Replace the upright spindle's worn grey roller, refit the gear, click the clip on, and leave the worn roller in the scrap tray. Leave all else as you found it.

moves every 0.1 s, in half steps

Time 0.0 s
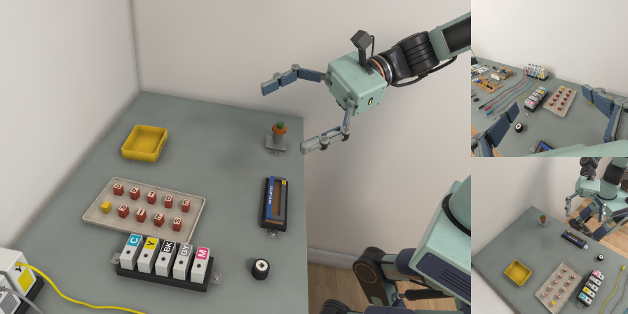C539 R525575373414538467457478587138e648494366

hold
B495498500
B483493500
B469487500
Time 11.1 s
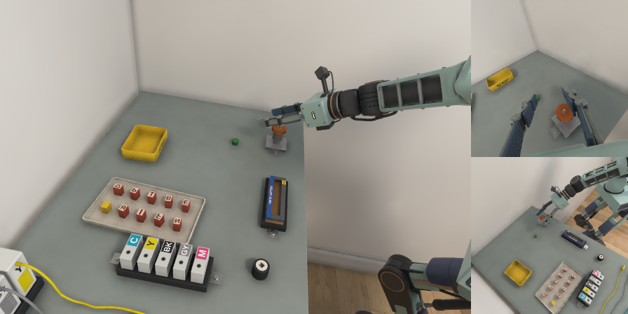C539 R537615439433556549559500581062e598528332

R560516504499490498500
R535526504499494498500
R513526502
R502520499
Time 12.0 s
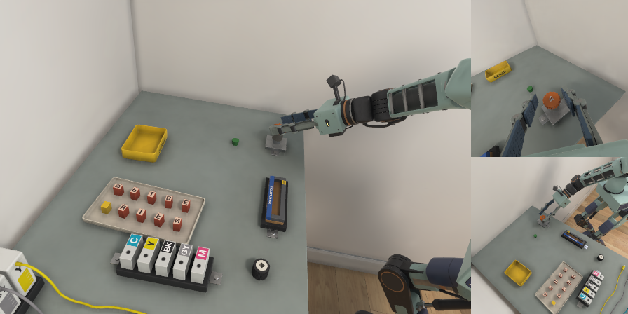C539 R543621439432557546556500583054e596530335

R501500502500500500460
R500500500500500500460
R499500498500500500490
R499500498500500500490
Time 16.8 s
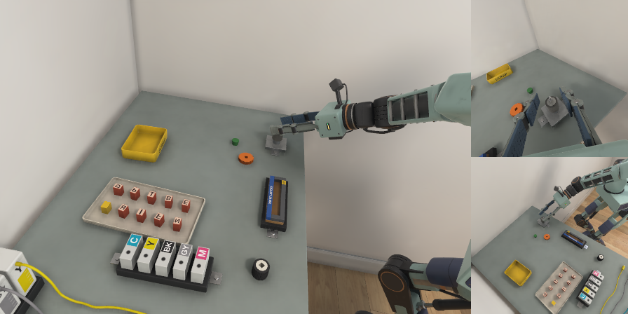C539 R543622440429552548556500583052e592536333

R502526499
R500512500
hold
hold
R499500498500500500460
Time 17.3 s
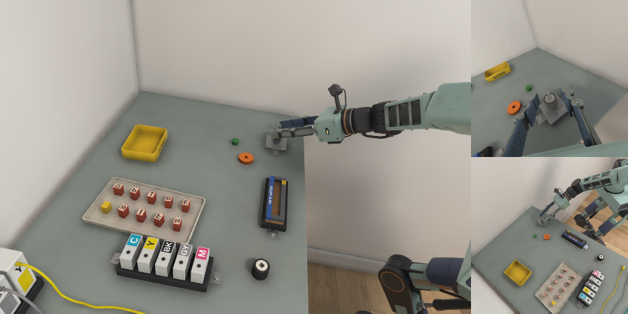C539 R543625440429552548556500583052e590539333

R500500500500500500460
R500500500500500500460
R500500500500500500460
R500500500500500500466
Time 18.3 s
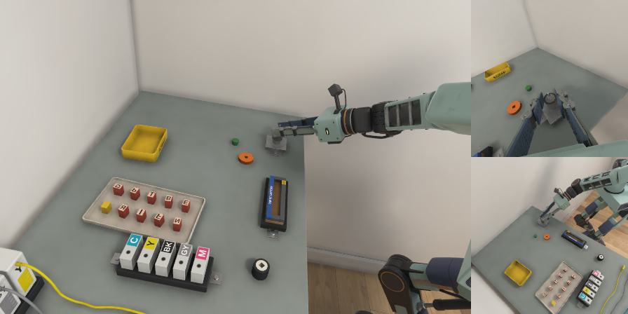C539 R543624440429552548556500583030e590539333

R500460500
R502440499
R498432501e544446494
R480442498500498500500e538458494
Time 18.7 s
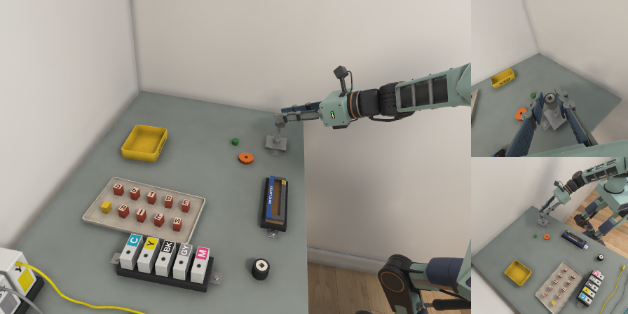C539 R543611440429552548556500583030e598529332

R456460493500496500500e522476497
R428478491500492500500e503496501
R407492485500490500500
R397500484500490500500
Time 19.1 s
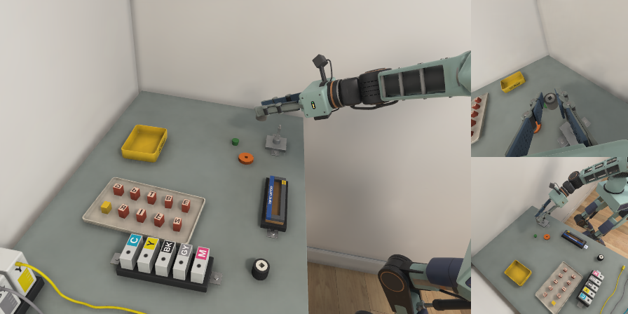C539 R526607437427553543551500586030e599527333

R397502484501488502500
R397506484501488502500e469530516
R397508484500488500500e470532518
R396506482500488500500e471530522
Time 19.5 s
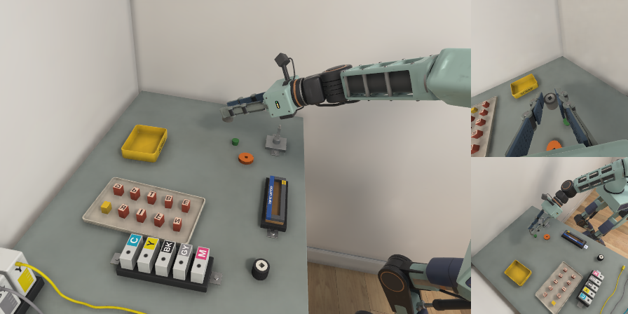C539 R503609434423553536543500590030e594532337

R397504484501488502500e471530528
R397506484501488502500e472534530
R394508483500488500500e471538534
R398506484500488500500e470540539
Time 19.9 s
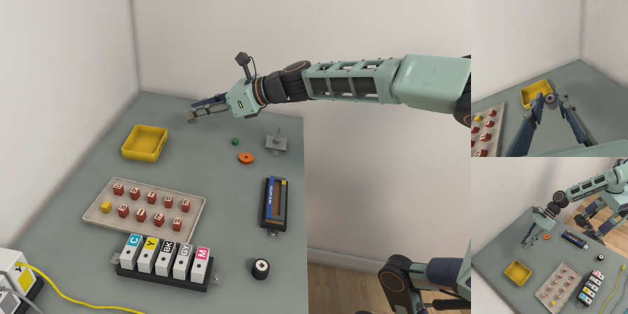C539 R480610430420553530535500594030e587539344

R398506484501488502500e470544543
R397510484501488502500e469552548
R401516485501488502500e469560549
R421526487501490502500e474560544
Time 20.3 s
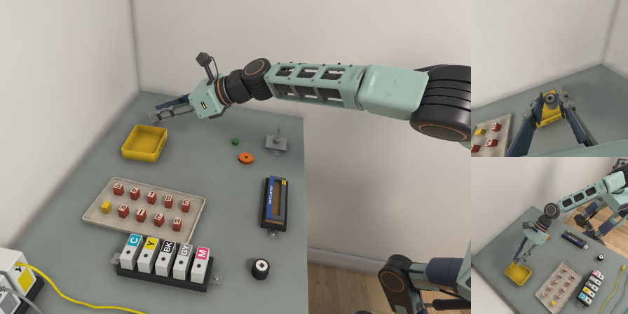C539 R459612427418552523527500596030e581550354

R440536489500492500500e478558536
R465534494
R487528498
R497520499
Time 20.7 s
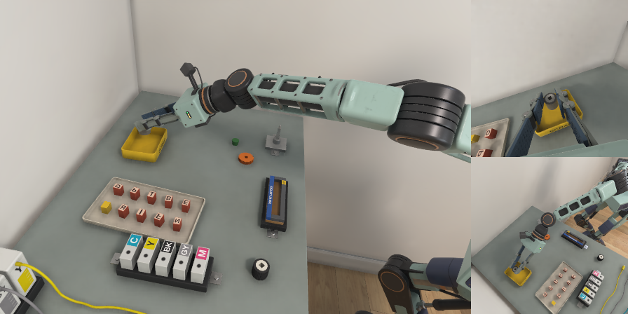C539 R452619426417552521524500597030e578559359

R499512498
hold
hold
hold
R501512502
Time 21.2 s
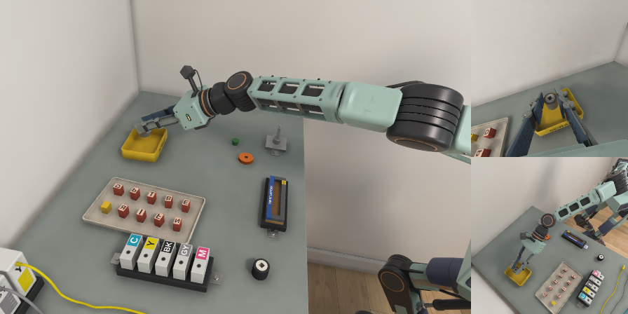C539 R452620426417552521524500597030e578559359

R501526502
R498538501
R500542500
R500536500
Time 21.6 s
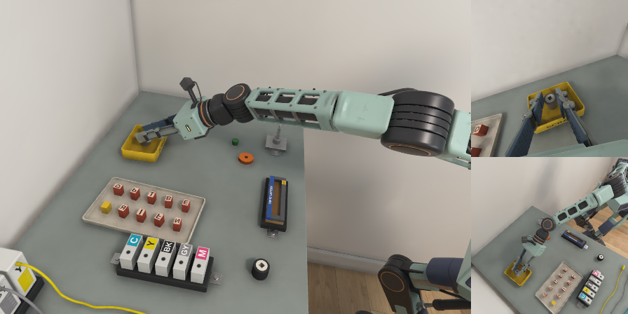C539 R452628426417552521524500597030e577563360

R501526502
R500516500
R500508500e497510497
hold
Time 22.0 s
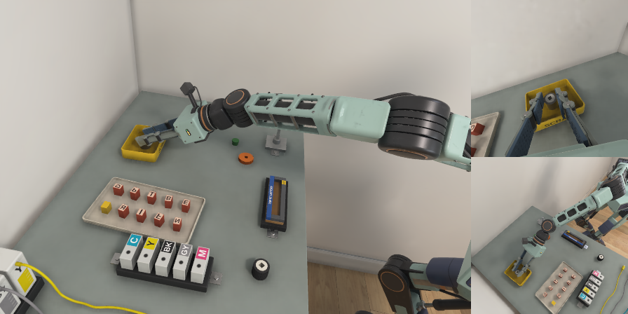C539 R452630426417552521524500597030e576565360

hold
hold
R500504500500500500513
R500500500
hold
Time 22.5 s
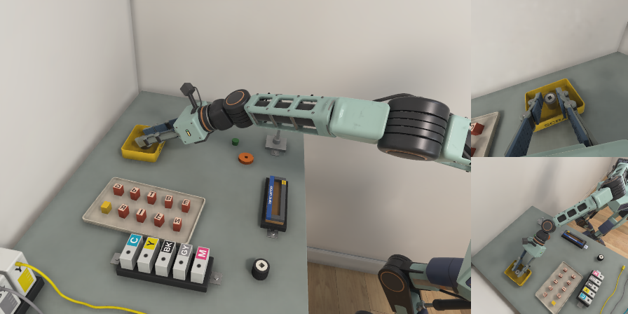C539 R452630426417552521525500597039e576565360

R500494500
R502484499
R508472493500498500513
R526462471499494498500
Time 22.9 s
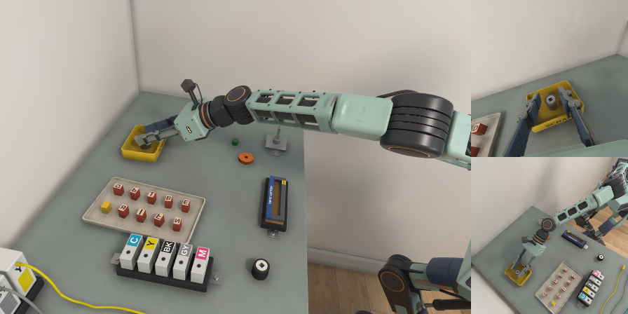C539 R452628426417552521524500597045e577563359

R546462446499492498500e519438442
R563474426499490498500e527436425
R571490419499488498500e531440425
R571496419499486498500e533448431
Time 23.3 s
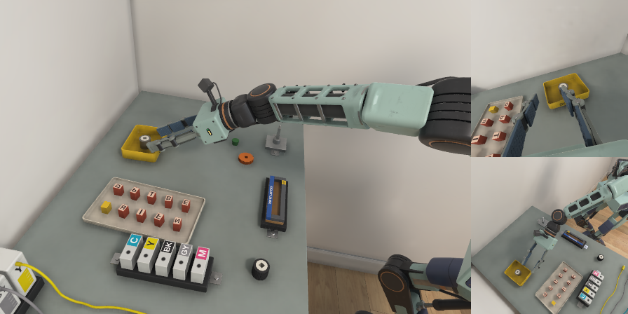C539 R465621411416552514517500599056e582549345

R572498417501486496500e536452434
R574500416501486496500e540452439
R574500416499486496500e542454447
R572498417499486496500e545458448
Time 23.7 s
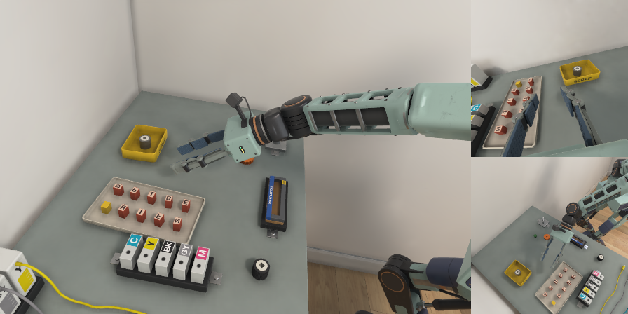C539 R482621393416554506506499600056e591539331

R572500417499486496500e548460451
R572500417499486498500e551460455
R574500414499486498500e554460458
R572498417499488496500e555460462
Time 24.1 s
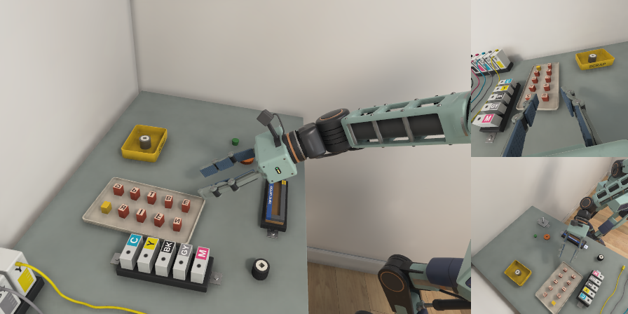C539 R498620375416555498497499600056e602531321

R574500416499486496500e556462466
R574500416501486496500e559464469
R572500417499486498500e562466472
R573500412499486498500e565466473
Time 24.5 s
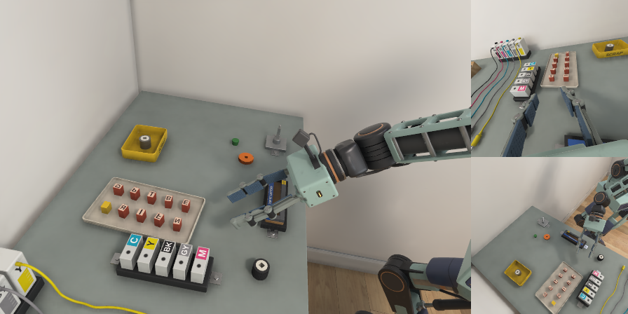C539 R514620357418556489487500599056e615523313

R568502418499486496500e564470478
R558506425499488496500e552480479
R547514435499490498500
R524518455499492498500
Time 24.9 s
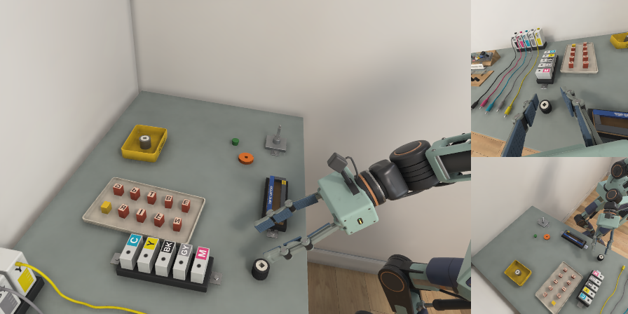C539 R527621341420558482479500598056e627518308

R507522475
R497516490
R496510495
hold
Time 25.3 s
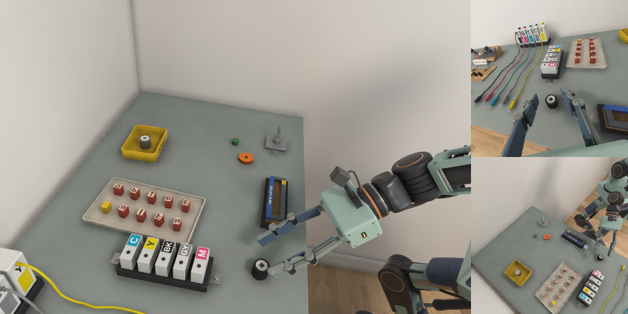C539 R528624337421558481477500597056e626521306

hold
hold
R493508498
R486520496
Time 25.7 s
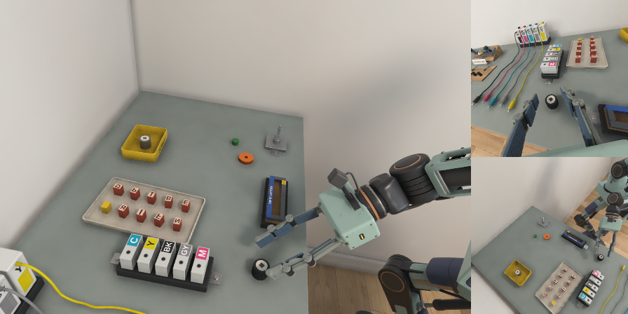C539 R527626337421558481477500597056e625521306

R481532493
R484538495
R491532497
R497520499
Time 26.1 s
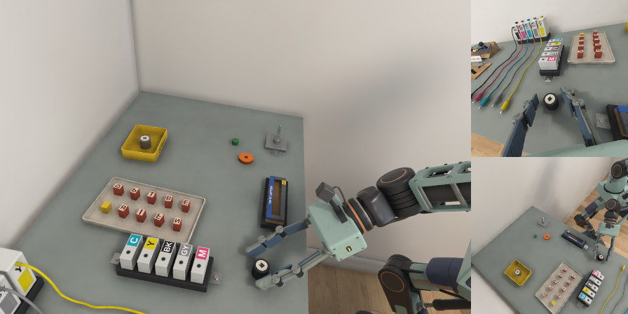C539 R524633336421558481477500597056e619528303

R500510500
hold
hold
R500500500500500500460
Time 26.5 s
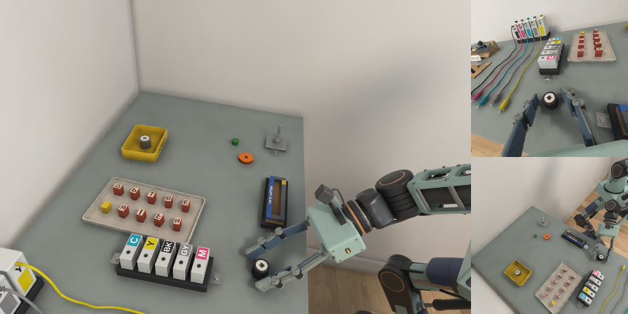C539 R524634336421558481477500597056e618529302

R500500500500500500460
R500500500500500500460
R500500500500500500460
R500500500500500500465
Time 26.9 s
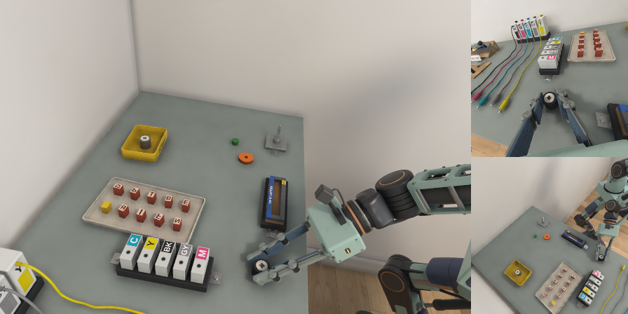C539 R524634336421558481477500597030e618529302

hold
hold
hold
R500484500e513492500
R501464504
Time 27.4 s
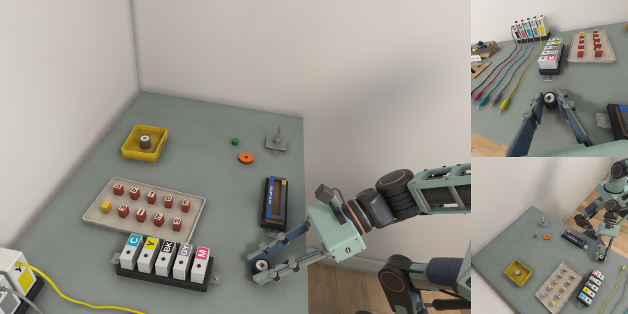C539 R524632336421558481477501597029e619529302

R503440518500504500500
R507422536500508500500
R512426563500516500500e545438544
R516446589500522500500
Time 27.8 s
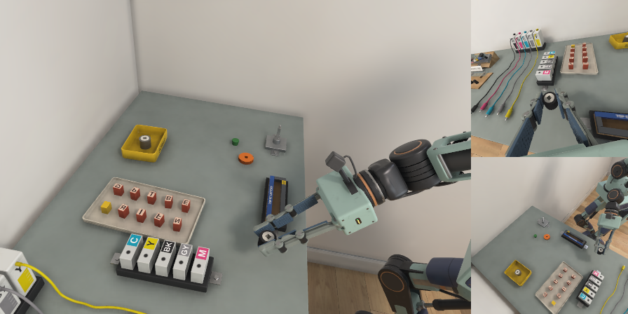C539 R525619342420558485481500598029e629516311

R517470602500526500500
R518484610500528500500
R518490612500530500500
R521490613500530500500e485500513
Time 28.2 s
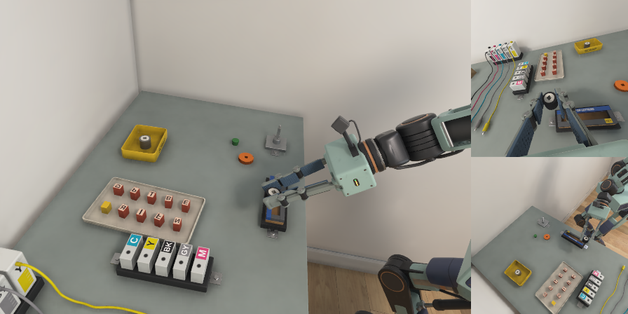C539 R529613367419558502503501600029e629511318

R521490613502530499500e481502512
R520490609502528499500e479502519
R518490612501528502500e477502522
R520490611500528500500e476504524
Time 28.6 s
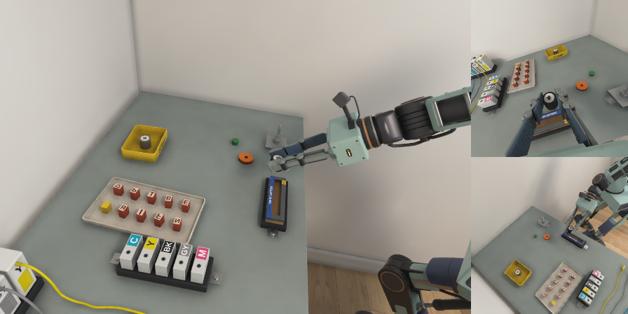C539 R533610392421558519524500597029e624512322

R520490611502530499500e474502525
R520490609502530499500e473504527
R520490609500528500500e471506528
R520490611500528500500e468508533
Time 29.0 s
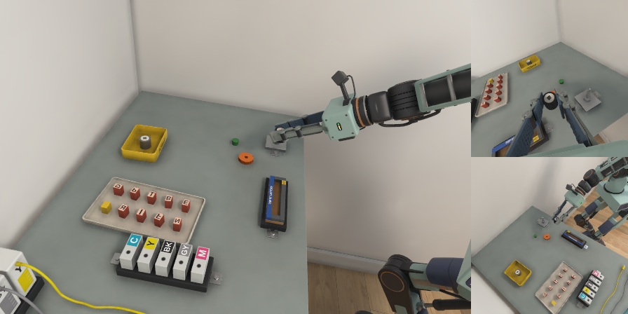C539 R537608416427558536545500589029e618512329

R521492607500528500500
R519500601502528499500
R515510581502522499500
R510520553502514499500
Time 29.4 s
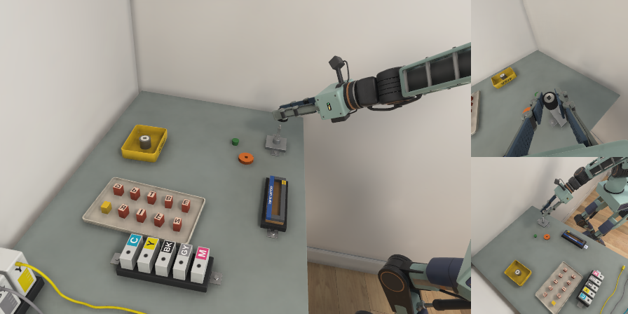C539 R541609437436559549561500579029e610515336

R506520527501508502500
R500518508
R500512500
R499508498
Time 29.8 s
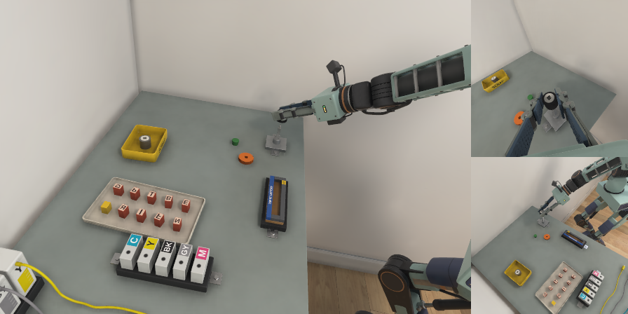C539 R542612441437558552564500577029e605519337

hold
R500502500
R500502500
R500502500
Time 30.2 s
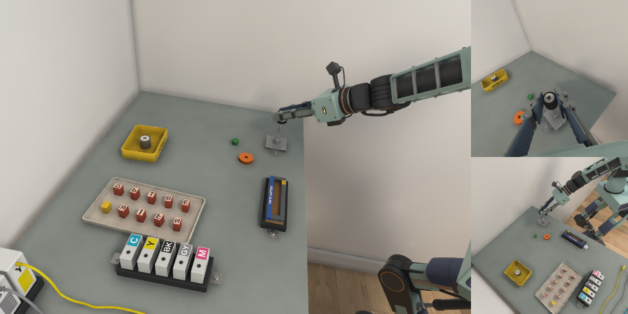C539 R542613441437558552563500577029e605520337

hold
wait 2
R500502500
R499506498
R499510498
